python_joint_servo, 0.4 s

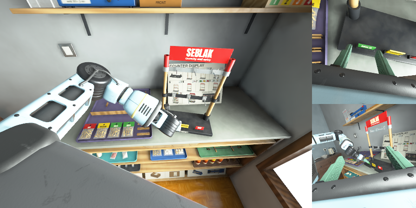R joints -4 46 29 109 146 -69 106, 362 -366 294, 40 90 19, 91 -40 -1, 101. L joints 103 19 -122 106 41 -71 -63, 510 100 70, 62 11 -77, 18 -98 1, 57. Torso joints 503. Base. Head 21 42. Camera 110 29 585, 69 26 -67, 35 -94 0
right.servo_j([-0.075, 0.810, 0.503, 1.895, 2.546, -1.204, 1.846])
right.gripper.move(0.101)
left.servo_j([1.800, 0.340, -2.132, 1.845, 0.718, -1.238, -1.104])
left.gripper.move(0.057)
torso.move(0.503)
base.move(0.000, 0.000, 0.000)
head.move(0.362, 0.734)

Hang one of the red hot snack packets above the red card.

left.servo_j([1.889, 0.570, -2.131, 2.024, 0.857, -1.204, -1.197])
left.gripper.move(0.063)
